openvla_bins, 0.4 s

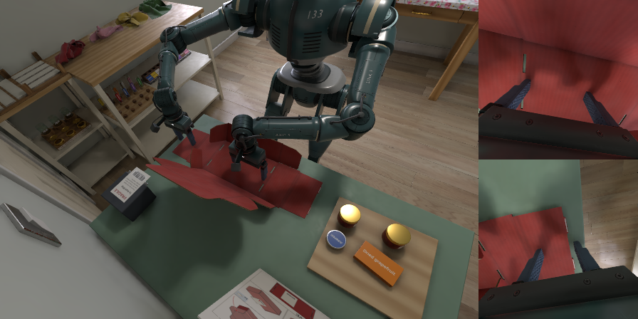R -212 -80 961, 18 61 77, -82 -34 46, 59. L 37 36 831, 13 59 80, -82 -38 42, 103. Base. Camera 704, -14 -59 -80

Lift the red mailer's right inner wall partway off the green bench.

135 131 122 128 127 127 137 128 128 128 128 128 128 239 128 128 128
